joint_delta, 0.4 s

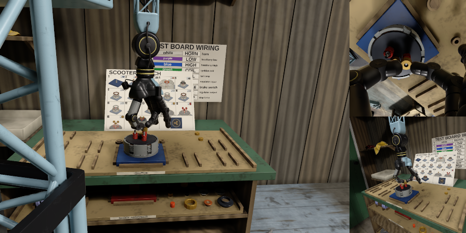R joints 8 60 0 120 56 0 -38, 549 -73 113, 0 0 -100, 89 -45 0, 12, tips 0 -21 158, 30 95 176, 0 14 160, -30 95 176. Torso joints 799. Camera -282 -303 405, 95 15 -28, 16 -99 4

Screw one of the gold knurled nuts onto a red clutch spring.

R575506576504734436775488t500506497m500492496r500500500 T501
